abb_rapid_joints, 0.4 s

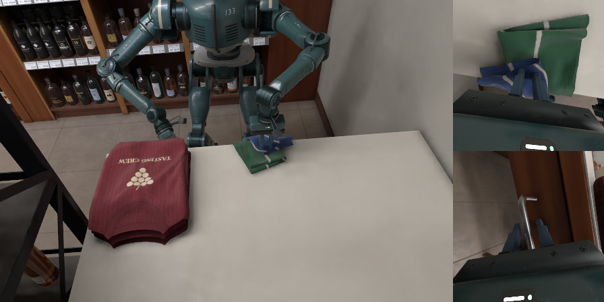R joints 52 48 -80 99 -153 24 -30, 552 -125 706, 67 49 -56, 61 6 79, 32. L joints 92 31 -96 70 -87 86 44, 574 200 821, 1 0 -100, 9 -100 0, 18. Torso joints 266. Base. Camera 1390 162 1678, -67 -9 -73, -6 100 -6
T_ROB_R: MoveAbsJ [51.5,48.0,-80.2,99.5,-153.2,24.5,-30.2], vmax, fine, tool0;
T_ROB_R: g_MoveTo 32.1;
T_ROB_L: MoveAbsJ [91.8,30.9,-95.8,69.6,-87.0,85.5,43.9], vmax, fine, tool0;
T_ROB_L: g_MoveTo 17.8;
Set_torso [265.7];
Set_base [0.0,0.0,0.0];

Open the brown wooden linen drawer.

T_ROB_R: MoveAbsJ [51.7,47.1,-80.5,98.3,-152.7,24.3,-30.6], vmax, fine, tool0;
T_ROB_R: g_MoveTo 32.2;
T_ROB_L: MoveAbsJ [91.7,30.7,-95.8,69.2,-87.0,85.5,43.6], vmax, fine, tool0;
Set_base [-0.1,-0.1,0.0];
